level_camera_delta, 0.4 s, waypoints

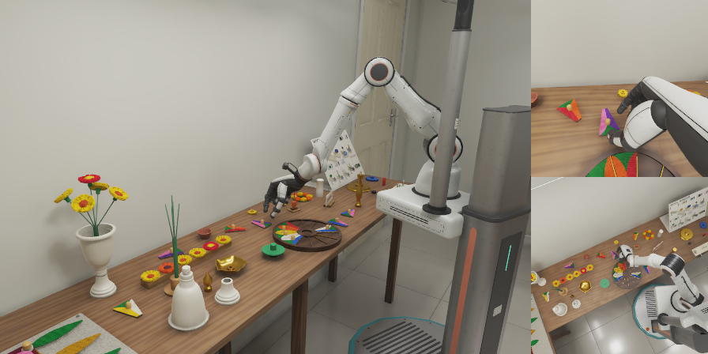R 24 617 1567, -40 90 -20, -42 2 91, 28, tips 21 32 177, 21 101 178, 9 61 105, -14 57 94, -30 55 84. Base. Camera 681, 0 29 96, 100 -1 0

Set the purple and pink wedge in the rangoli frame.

R493515497500500500499t500500500i500500500m500500500r500501499l500500500 B500500500
